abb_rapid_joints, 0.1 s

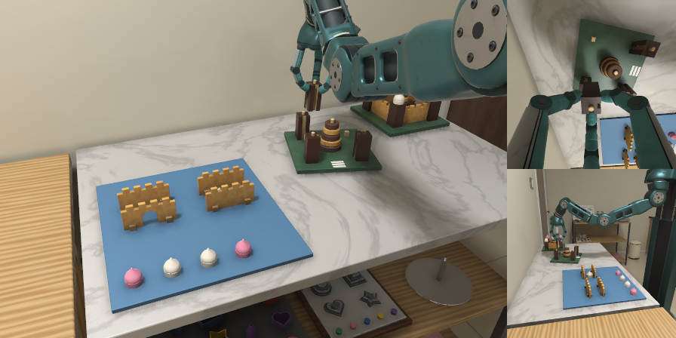R joints 26 60 60 -15 -83 -159, 625 -296 162, 0 1 -100, -64 77 1, 28, tips 0 -25 152, 20 12 152, -17 10 151. Torso joints 550. Base. Camera -66 398 514, 69 -51 -52, -60 -80 0
MoveAbsJ [25.9,59.9,60.1,-15.4,-83.3,-158.6], vmax, fine, tool0;
g_MoveTo 28.4;
Set_thumb [0.0,-24.7,152.1];
Set_index [20.2,11.7,152.5];
Set_middle [-16.9,9.7,151.3];
Set_torso [549.6];
Set_base [0.0,0.0,0.0];

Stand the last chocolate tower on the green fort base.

MoveAbsJ [31.2,60.6,54.3,-16.7,-78.5,-156.2], vmax, fine, tool0;
g_MoveTo 13.8;
Set_thumb [0.0,-16.0,149.1];
Set_index [8.4,4.8,147.5];
Set_middle [-9.3,5.0,147.5];
